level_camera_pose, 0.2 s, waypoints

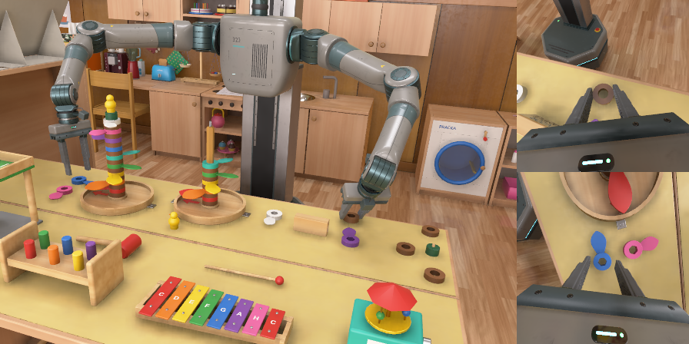R -606 589 1442, 11 99 -9, -64 0 -77, 59. L 316 615 1227, -7 79 61, 99 0 11, 49. Base. Camera 639, 2 37 93, 100 -4 0
R349647610511599491436500423059 L579654557493579561599500511049 B500500500

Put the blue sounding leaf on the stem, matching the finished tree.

L575645557493579561599500511039
